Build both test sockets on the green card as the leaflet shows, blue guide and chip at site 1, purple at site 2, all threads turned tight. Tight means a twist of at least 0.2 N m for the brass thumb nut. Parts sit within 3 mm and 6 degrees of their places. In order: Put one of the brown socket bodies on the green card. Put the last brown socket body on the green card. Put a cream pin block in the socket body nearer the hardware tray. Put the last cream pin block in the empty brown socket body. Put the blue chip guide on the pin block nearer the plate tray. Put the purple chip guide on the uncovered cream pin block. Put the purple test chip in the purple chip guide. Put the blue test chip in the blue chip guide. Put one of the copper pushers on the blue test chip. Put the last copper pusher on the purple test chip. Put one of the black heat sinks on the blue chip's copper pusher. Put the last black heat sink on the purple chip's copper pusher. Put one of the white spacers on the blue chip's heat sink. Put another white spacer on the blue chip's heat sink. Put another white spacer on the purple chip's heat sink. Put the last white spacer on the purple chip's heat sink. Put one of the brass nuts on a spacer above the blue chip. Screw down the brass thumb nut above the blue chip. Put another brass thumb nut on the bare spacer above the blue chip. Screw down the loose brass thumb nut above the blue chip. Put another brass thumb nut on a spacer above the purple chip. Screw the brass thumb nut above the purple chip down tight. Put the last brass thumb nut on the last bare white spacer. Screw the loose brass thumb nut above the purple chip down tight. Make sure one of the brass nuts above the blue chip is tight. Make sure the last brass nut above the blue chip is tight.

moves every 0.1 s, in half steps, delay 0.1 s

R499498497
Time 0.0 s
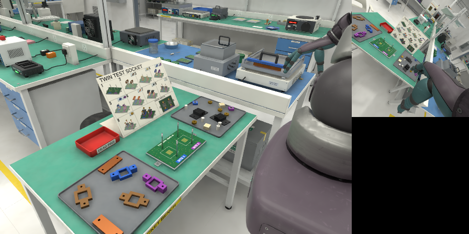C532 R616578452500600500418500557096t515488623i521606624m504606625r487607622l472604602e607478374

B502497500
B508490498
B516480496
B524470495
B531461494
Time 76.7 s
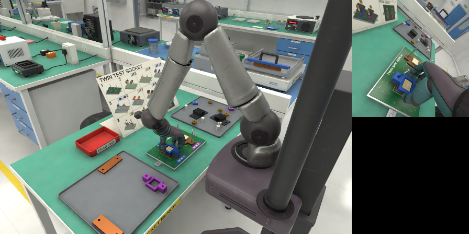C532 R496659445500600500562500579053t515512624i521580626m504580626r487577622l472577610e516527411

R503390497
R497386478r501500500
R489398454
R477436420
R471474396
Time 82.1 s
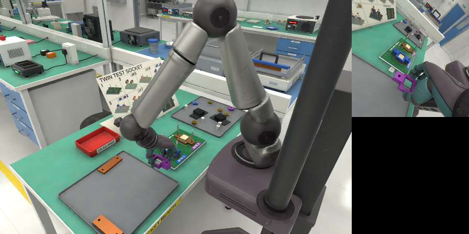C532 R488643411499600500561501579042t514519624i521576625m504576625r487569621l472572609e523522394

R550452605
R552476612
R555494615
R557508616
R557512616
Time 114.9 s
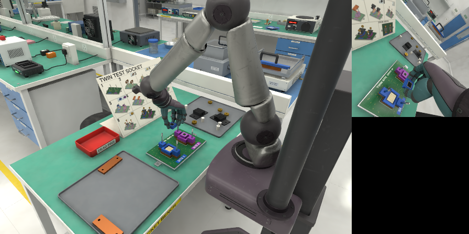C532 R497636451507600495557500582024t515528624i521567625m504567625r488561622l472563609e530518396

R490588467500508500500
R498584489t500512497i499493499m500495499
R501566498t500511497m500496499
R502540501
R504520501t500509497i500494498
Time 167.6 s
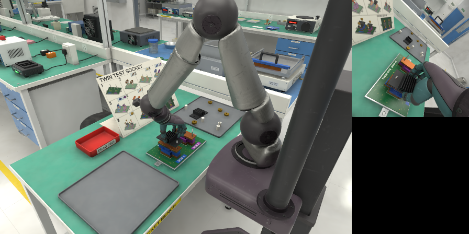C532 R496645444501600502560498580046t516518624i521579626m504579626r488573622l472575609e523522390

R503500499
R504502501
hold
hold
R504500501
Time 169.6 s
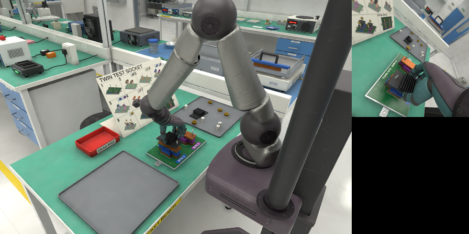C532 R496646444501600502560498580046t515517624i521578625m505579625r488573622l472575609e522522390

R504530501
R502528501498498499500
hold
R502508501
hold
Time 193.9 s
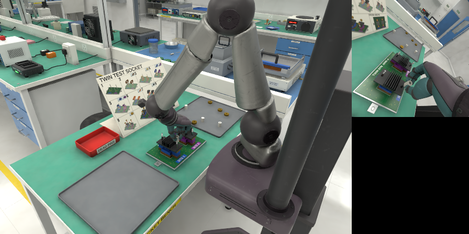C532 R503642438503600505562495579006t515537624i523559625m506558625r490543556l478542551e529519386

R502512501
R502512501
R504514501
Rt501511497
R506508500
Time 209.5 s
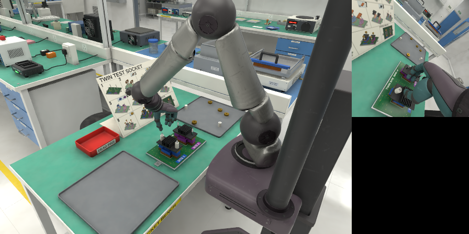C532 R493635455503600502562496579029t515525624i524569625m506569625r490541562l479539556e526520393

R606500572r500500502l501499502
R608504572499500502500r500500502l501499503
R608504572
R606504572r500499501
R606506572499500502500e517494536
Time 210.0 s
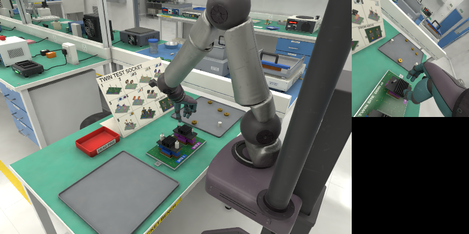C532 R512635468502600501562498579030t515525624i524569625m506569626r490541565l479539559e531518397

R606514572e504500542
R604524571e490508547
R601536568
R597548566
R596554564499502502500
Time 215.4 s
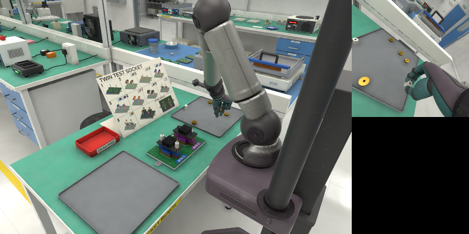C532 R552646494500600501562499579008t515535624i524558625m506558625r490542556l478541551e526524418

R419448410503500499500e564458408
R418462409t502512496i499494498m500494497r500501500e558470425
R414478406501500498500e542480443
R416496409501500498500t501510496i498495498
R419508412t501510497
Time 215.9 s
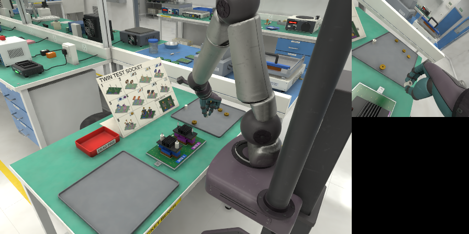C532 R533636474502600503562497578006t515536624i524558625m506558625r490543556l478542551e538515398

R429516424
R443516439500500500500t502512496i499494498
R463512459t502513495
R480506478500500500500
Rt502512496
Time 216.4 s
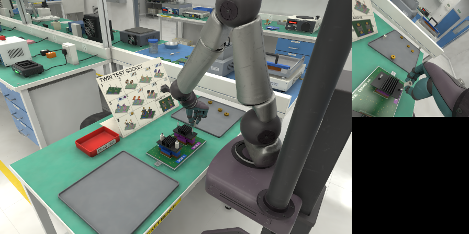C532 R521638461502600504562495578007t515536624i524558625m506558625r490543556l478542551e535516394

R501500498
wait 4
R504500501
hold
hold
hold
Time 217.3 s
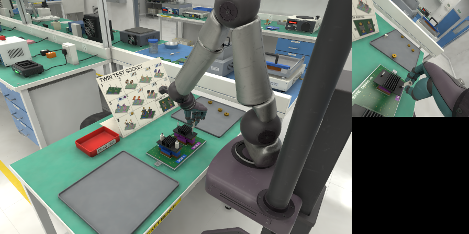C532 R520639460503600504562496578007t515536623i524558625m506558625r490543556l478542551e535516394

hold
R502502501t502513496i498493498m500493497
R501506503498500499500
R501510503
R502512501
R502512501t501511496i499494498
R503512499
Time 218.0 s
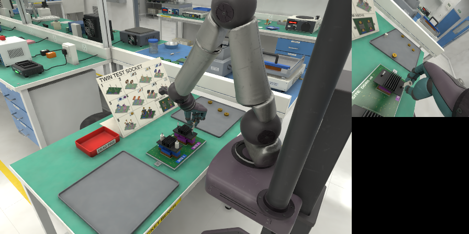C532 R520640460503600503562496578007t515536624i523558625m507558625r490543556l478542551e533517394

R502512501
R503512499t502510497i499495498m499494497
R502512501
R503512499
R502512501t501511497m500494498
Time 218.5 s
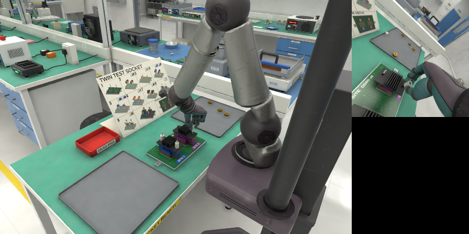C532 R520643460503600503562496578007t515536624i524557625m506557624r490543556l478542551e529518395

R503512499t501510497m500495498
R504508501t501507498i499497499m500496499
hold
R504502501
R502502501t501506498
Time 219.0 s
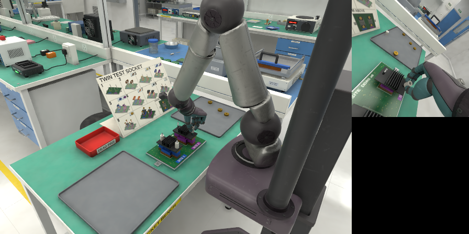C532 R520645460503600503562496579007t514535624i524558625m506558625r490543556l478542551e527519395

R500502500m500496498
hold
hold
R503502499
R503506499t501508498
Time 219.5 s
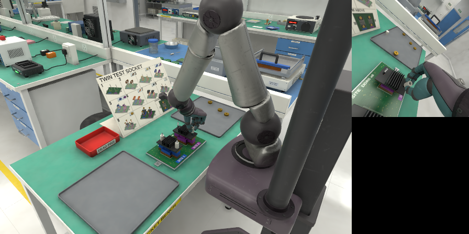C532 R520645460503600503562496578008t515535624i524558625m506558625r490543556l478542551e526520395

R503510499i499496499m500495498
R503512499
R502514501
R502514501
R502514501
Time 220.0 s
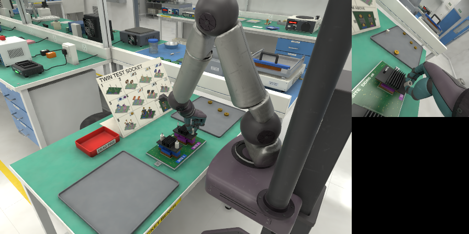C532 R520648460503600503562496579007t515535624i524558625m506558625r490543556l478542551e524521395

R502510501
hold
hold
hold
Rt501506498i500497499m500496498
R503498499t500502500i500499500m500499500
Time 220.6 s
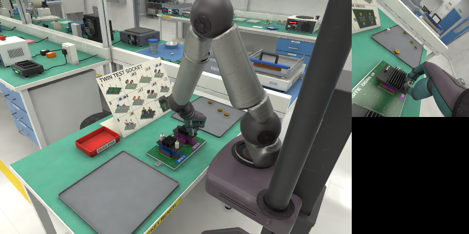C532 R520649460503600503562496578007t515535624i524558625m506558625r490543556l478542551e521522395

R503496499t500499500i500501500m500501500
R502490501t500497500i500503500m500503500
R502468501t500495500i500505500m500505500
R502444505t500490500i500511500m500511500r500498504l500499504
R502424524499504502500t501492500i500509500m500509500r500499503l500499503
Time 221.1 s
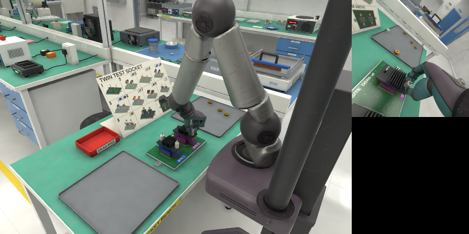C532 R520648460503600503562496579014t514532624i524561625m506561625r490543556l478542551e523521395

R502420549499506502500i500505500m500505500r500498507l501498506
R500442585499510502500r500499504l500500503
R499472610500510500500r500500504l500501503
R498498626500512500500r500500502l500500502
R497512635499510502500r500500502
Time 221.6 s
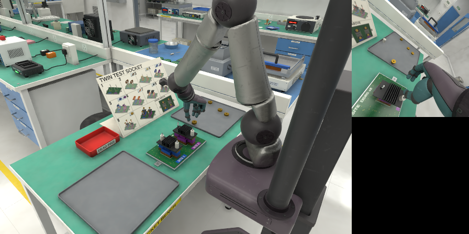C532 R520635471502600502565497576030t515525624i524569625m506569625r490541563l478540557e532517398

R497520635499510502500r500500502
R499526633499510502500r500500502l501500501
R498534631499512502500r500499501l501500501
R499540629499512502500r500499501
R498542626499512502500l500499501
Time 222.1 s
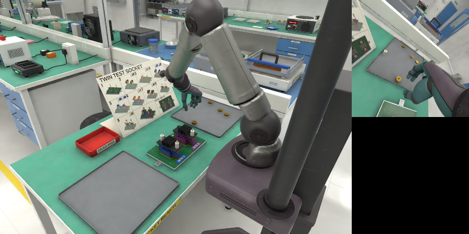C532 R519639498502600501571498570030t515524624i524569625m506569625r490541566l479540559e518527415

R498544626499510502500e475570606
R498544626501510503500e485574607
R498544626501510503500
R500542621501510503500
R498540614501510503500
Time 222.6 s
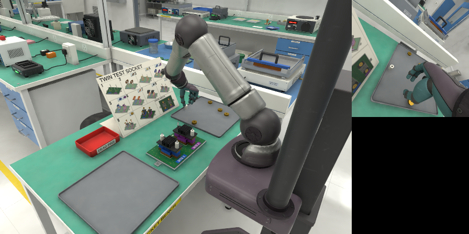C532 R518648525501600500576499564030t515524624i524569625m506569625r490540566l478539560e513541437

R498534595501508503500
R499526574499506502500
R499514544
R501506522
hold
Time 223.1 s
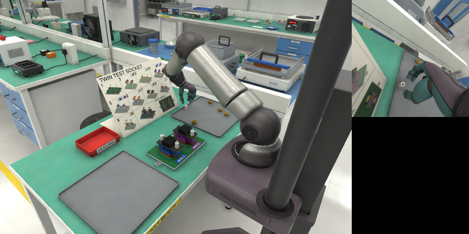C532 R517655544500600499580500560030t515524624i524569625m506569625r490540566l478539560e514556452

hold
hold
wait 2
R499498496
hold
hold
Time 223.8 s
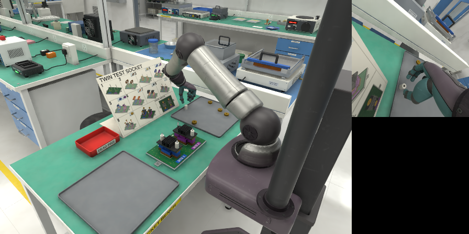C532 R517655544500600499580500560030t515524624i524569625m506569625r490540566l478539560e514556453

hold
hold
R501512498
R501526498
R501538498
R503540499
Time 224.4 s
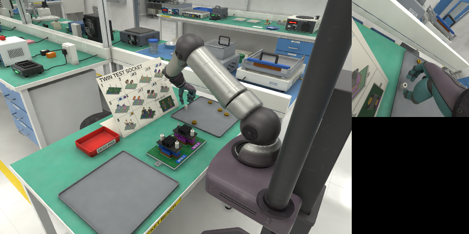C532 R517658544500600499580500560030t515524624i524569625m506569625r490540566l478539560e513557453

R503534499
R502526501
R501516498
hold
hold
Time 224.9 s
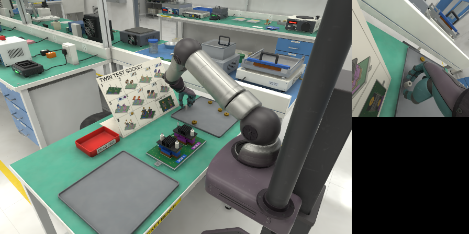C532 R517664544500600499580500560030t515524624i524569625m506569625r490540566l478539560e512561454

hold
hold
Rt500511500i500488500m500488500
hold
Ri499494500m500494500
Rt500503500i499497499m500497499
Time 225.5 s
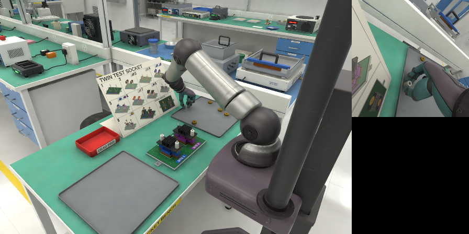C532 R517664544500600499580500560011t515533624i524559626m506559626r490540566l478539560e512561454

Ri499497499m500498499
Rt501508497i499492498m499493498r500501498l501501498
Rt502516494i499490497m499491496r500500497
Ri499492497l501500497
Rt501514495i498492497m500494497r500500497l501500497
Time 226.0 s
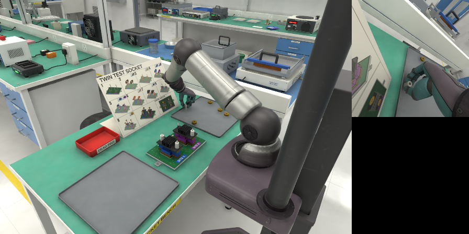C532 R517664544500600499580500560006t515535624i524557625m506556625r490540564l479540558e512561454

Rt501512496m500494498r500500497
Ri498493498m500495498r500500497l500500498
Rt501511496i499493498r500500497l500500498
Rt501510497m500495498l500500498
Rt500509497i499494498m500496498r500501497l500501498
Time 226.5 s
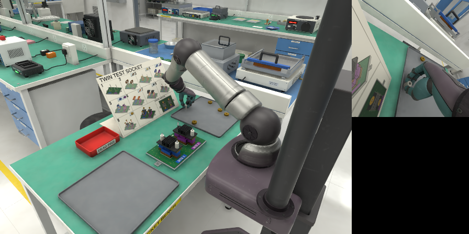C532 R517664544500600499580500560006t515535624i524557625m506557625r490540560l479540554e512561454

R502496501t500508498m500496499l500501498
R502480501t500507498i499495499m500497499r500501498
R503458499r500501498l500501499
R501430492502500501500t501507498i499496498l500501499
R498414480502496501500t501506499i499497499m500497499r499501499
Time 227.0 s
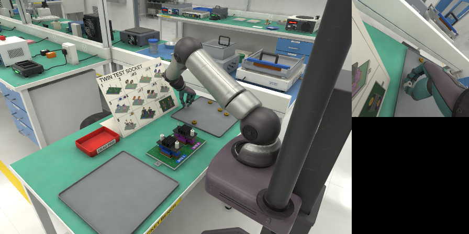C532 R517659544500600500580500560007t514535624i524556626m506557625r490541557l478541551e513558453

R492416451503492499500t501505499m500498499r499501500
R486430419501490498500l500500501
R482446394501490498500t501504499i499497499r500500501
R481456385501490498500t501503499i499498499m500499499r500500502l501499502e502424410
R481460381501488498500t500502499r500500503l501499502
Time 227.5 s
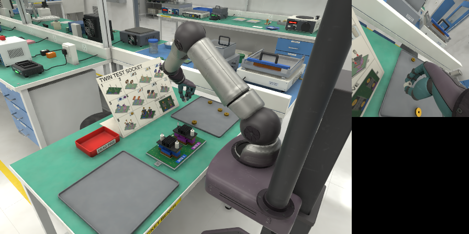C532 R514645529500600501576499565008t515534624i524557626m506557625r490542557l478541552e513542438

R483460381501488498500i500498499m500499500r500500503l501499502
R483460381501488498500t500505499i500497499m500498500
R481462381501488498500t501508498i499496499m500497499r500500499
R481468381499488497500t501509498r500501498l500501498
R481474379499488497500i499495499m500496498r500501497
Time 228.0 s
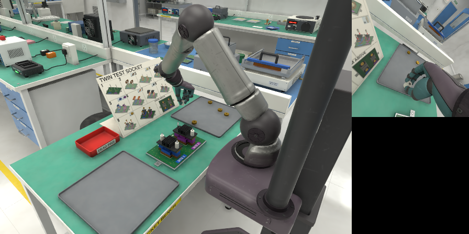C532 R510638507501600502571497571008t515534624i524557626m506557626r490542560l479540554e515532422

R482486377499488497500t501506498
R481498379501490498500t501505499i499496499m500497499
R481510385501490498500t501504499r500500501
R484514397500490500500t501503499i499498499m500498499r500499502l500499501
R490514416500492500500t500503499i500498499l501499502
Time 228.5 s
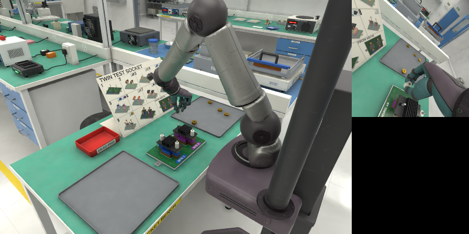C532 R506637481503600503564496577008t515534624i524557626m507557625r490542558l478541552e521523403

R493512436500494500500t500502500m500499500r500499503l501499503
R496508463t500503499
Rt501505499
R502500494t501504499
Rt501503499
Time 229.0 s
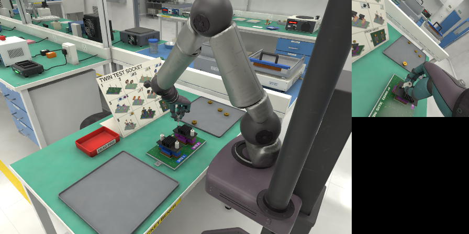C532 R504638472503600503562496578008t515534624i524557626m507557626r490541561l479540555e522522399

R503498499r500500501l500500501
Rt500502499
R502500501498500499500t500503499
R505504504496500499500t500504499
R505508504t501506499i499497499m500498499r500500499l500500499
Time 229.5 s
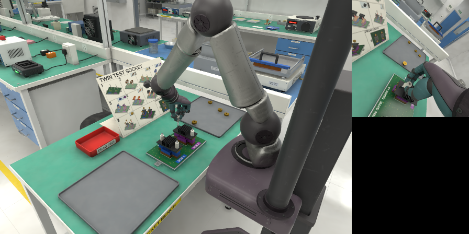C532 R504638472503600503562496578009t515533624i524557626m507557626r490541562l479540556e522522399

R505510504496500499500r500500498
R504512501m499497499l500500498
R504512501t501504499
R503512499m500498499
R503512499t500503499i500498499m500499499l501500500
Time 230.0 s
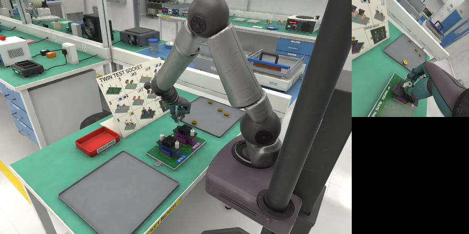C532 R505641473504600501562497578008t515534624i524557626m506556626r490541560l478540554e520523400

R503512499t500502499r500500501l501500501
R502512501l501500502e495504509
R502512501t500505499e495504509
R502512501t501508498i499497499m500497499l500501500
R504510501t501509498i499496499r500501498l500500498
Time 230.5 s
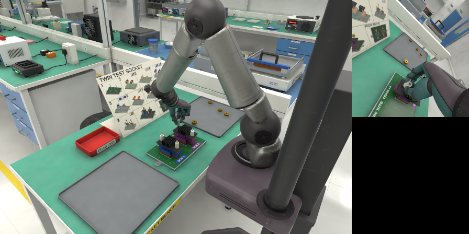C532 R505644473504600501562497578008t515534624i524557625m506557625r490541561l479540556e518524401

Rr500500497l500500498
Rt501507498r500500497l500500498
R502502501t500505499r500501498l500501498
Rt500504499i499496499
R500502500t500503499i499497499m500498499r499500500l501500500
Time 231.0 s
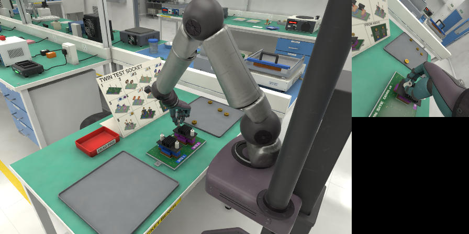C532 R505645473504600501562497578007t515534624i524556626m506557626r490542558l478541553e517525402

Rt500503499i499498499r500499502l500499502
R503500499t500502499r500499503
R503504499m500499500l500499502
R504508499t501504499r500500502
R503512499t501507498i499497499m500498499
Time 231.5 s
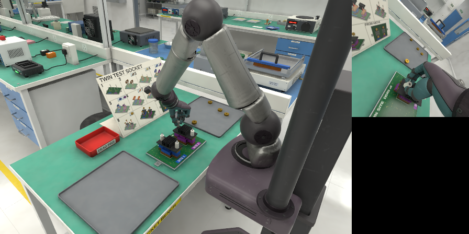C532 R505645473504600501562497578008t515533624i524557625m506557626r490541561l478540555e517525402

R503514499t501508498m500497498r500500499l500501499
R502514501r500501498
R502514501r500500497l500501498
R502512501i499496499r500501498
Rr500501498l501501498
